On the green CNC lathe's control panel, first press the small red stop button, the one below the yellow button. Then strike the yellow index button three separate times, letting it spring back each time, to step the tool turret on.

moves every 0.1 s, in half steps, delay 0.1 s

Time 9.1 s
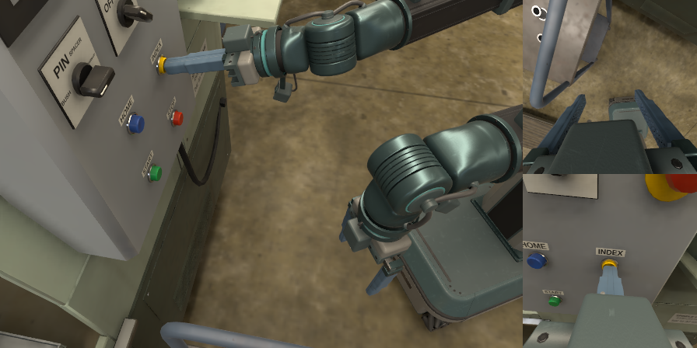C557 R464604366406529516517500599000e545586368 L539648302500600501466500594080e561586312

R483496504 L498500501
R506496502
R519496499 L497500503
R523496498 L499498502
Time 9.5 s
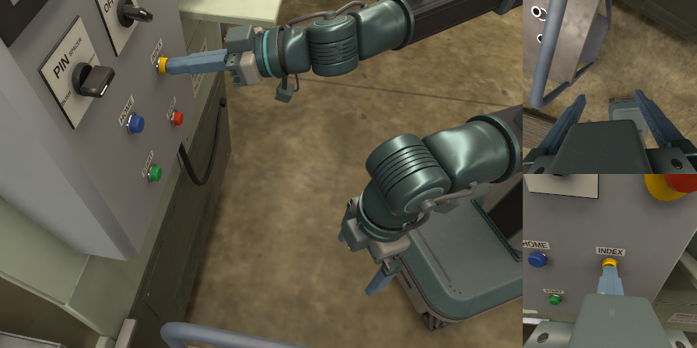C557 R465604365405528516517500599000e547586368 L538649303500600501466500594080e561586312

R521496499
hold
L504496501
R502496501
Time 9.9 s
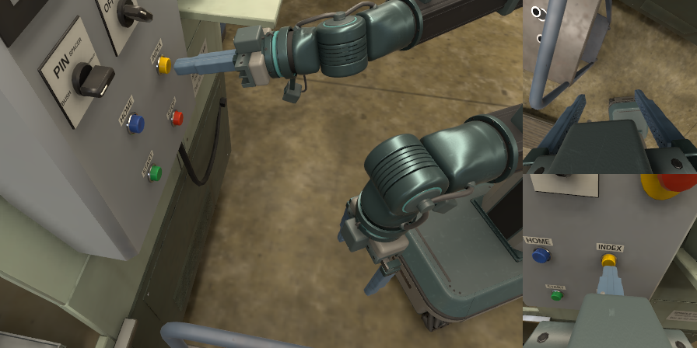C557 R468604365405528516516500599000e549586368 L538649303500600500466500594080e561586312

hold
R502496501
R510500501501500498540
R525506500499500496540
R541520500497500489540 L504496501
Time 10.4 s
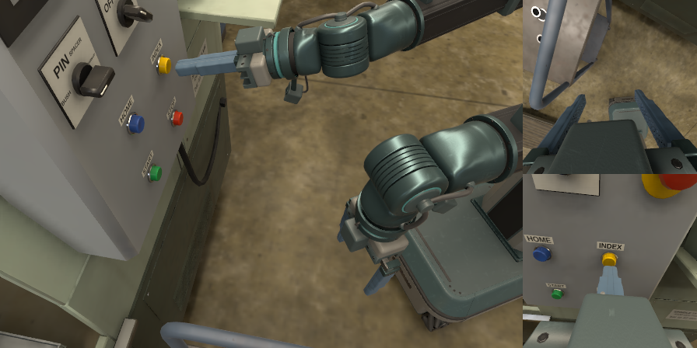C557 R470605365406530516516500599000e551586368 L538649303500600500466500594080e561586312

R555536504497500481540
R562552508497500472540
R563564510494500466540
R558564509493500465540
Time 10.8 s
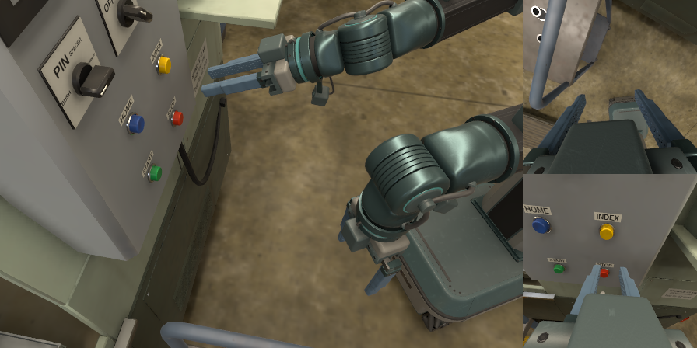C557 R481615366413546515516500599045e558586370 L538649303500600500466500594080e562586312

R549556511494500467535
R535538509496500476500
R517518505
hold
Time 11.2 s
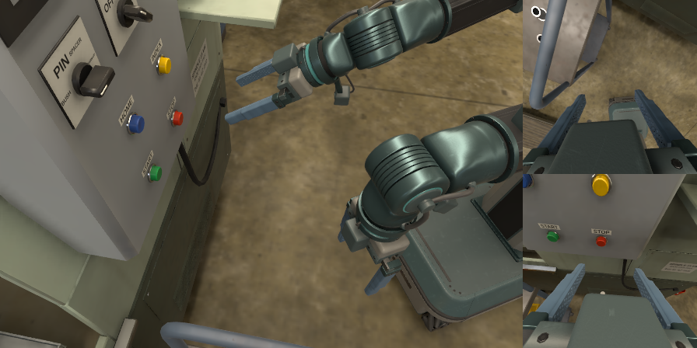C557 R489624367421561513516500599080e560586372 L538649303500600500466500594080e561586312

hold
hold
hold
hold
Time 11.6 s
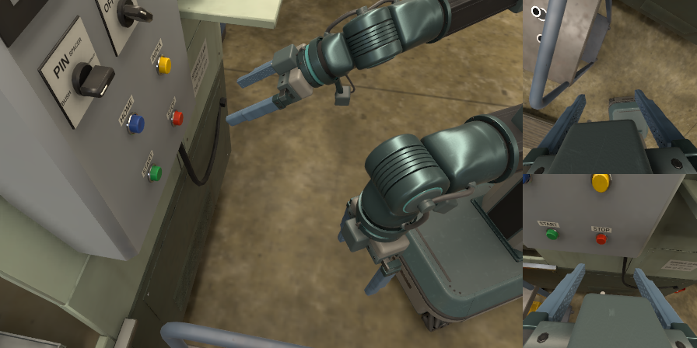C557 R489624367422561513516500599080e560586372 L538649303500600500466500594080e561586312

hold
hold
hold
hold
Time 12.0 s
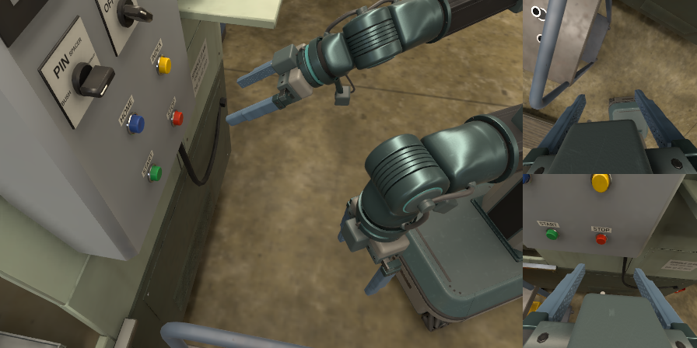C557 R488624367422561513516500599080e559586372 L538649303500600500466500594080e561586312

done
